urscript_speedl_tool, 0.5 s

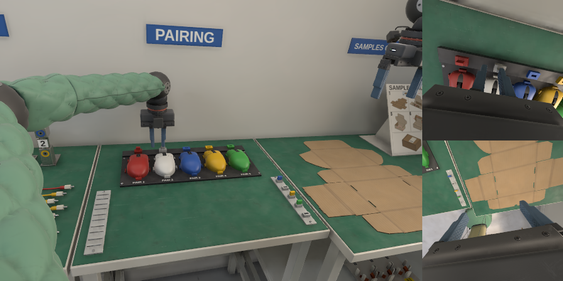R 494 163 678, 0 100 0, 96 0 27, 110. L -155 446 844, 1 100 0, 97 -1 23, 25. Base. Camera 494, 3 45 89, 100 -8 0

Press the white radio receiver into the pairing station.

speedl(in_tool([-0.001, 0.000, -0.001, 0.00, 0.00, 0.00]), a=5) # right
rq_move(0) # right
speedl(in_tool([-0.017, 0.026, -0.026, 0.00, 0.00, 0.00]), a=5) # left
rq_move(197) # left
set_base([0.000, 0.000, 0.000])
